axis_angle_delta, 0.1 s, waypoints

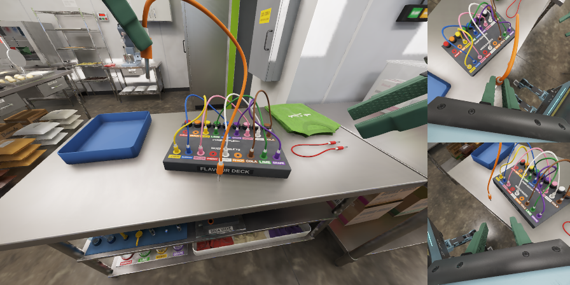R 392 -208 1190, 33 61 -72, 88 -48 0, 46. L 459 103 1278, 22 -39 -90, -88 -47 -1, 14. Base. Head 0 37. Camera 215 0 1282, 80 0 -60, 0 -100 0

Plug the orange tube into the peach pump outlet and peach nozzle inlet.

left position: 0.0 0.1 0.0; rotation: 0.93 0.04 0.36 0.2; gripper: 0.0
base: 0.0 0.0 0.0
head: -0.2 0.0
